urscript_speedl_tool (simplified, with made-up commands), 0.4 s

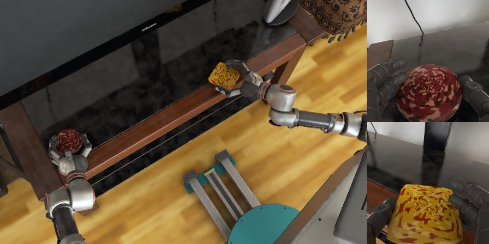R 156 1194 657, -80 29 53, 49 -20 85, 76, tips 0 -55 144, 23 38 146, 0 38 146, -23 51 146. L -400 1197 401, -36 29 89, 93 20 31, 75, tips 0 55 144, 23 -38 146, 0 -38 146, -23 -51 146. Base. Camera 1891, 0 93 37, 100 0 0

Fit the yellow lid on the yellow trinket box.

right: speedl(in_tool([0.060, -0.213, -0.024, -0.04, 0.03, 0.01]), a=5)
right: rq_move(129)
right: set_thumb([0.000, 0.000, 0.002])
right: set_index([0.000, 0.003, 0.000])
right: set_middle([0.000, 0.003, 0.000])
right: set_ring([0.000, 0.002, 0.000])
left: speedl(in_tool([0.015, 0.145, -0.145, 0.05, 0.03, -0.02]), a=5)
left: rq_move(131)
left: set_thumb([0.000, 0.000, 0.000])
left: set_index([0.000, 0.000, 0.000])
left: set_middle([0.000, 0.000, 0.000])
left: set_ring([0.000, 0.000, 0.000])
set_base([0.000, 0.000, 0.000])
